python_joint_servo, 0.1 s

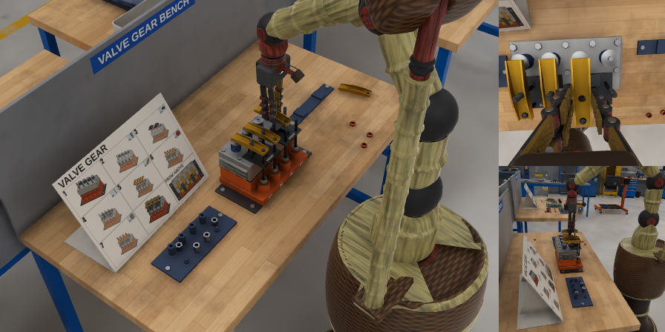R joints 6 1 27 100 -1 51 -14, 528 -55 236, 0 -1 -100, 15 -99 1, 26. Torso joints 190. Base. Camera -424 941 1451, 50 -47 -72, -70 -71 -2
arm.servo_j([0.106, 0.018, 0.476, 1.754, -0.016, 0.885, -0.247])
arm.gripper.move(0.026)
torso.move(0.190)
base.move(0.000, 0.000, 0.000)

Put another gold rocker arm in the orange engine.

arm.servo_j([0.105, 0.022, 0.482, 1.757, -0.017, 0.873, -0.247])
arm.gripper.move(0.018)
